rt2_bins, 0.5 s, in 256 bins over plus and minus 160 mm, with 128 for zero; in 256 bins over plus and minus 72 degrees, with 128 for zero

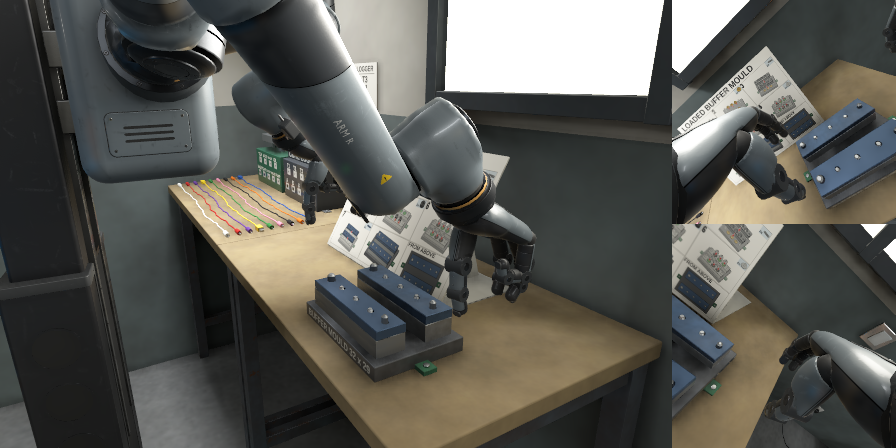R 401 -341 148, 0 -1 -100, 98 18 -1, 60, tips 16 8 124, 27 85 124, 6 85 125, -13 40 66. L 315 -56 191, 1 0 -100, -99 -12 -1, 73, tips 17 -2 124, 28 -91 125, 6 -91 125, -13 -40 67. Base. Camera 55 -765 409, 33 89 -30, 93 -35 -3

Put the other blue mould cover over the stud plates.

0 128 128 128 128 128 128 96 128 128 128 128 128 128 128 128 128 128 128 128 127 133 129 128 128 128 62 128 128 128 128 128 128 128 128 128 128 128 128 128 128 128
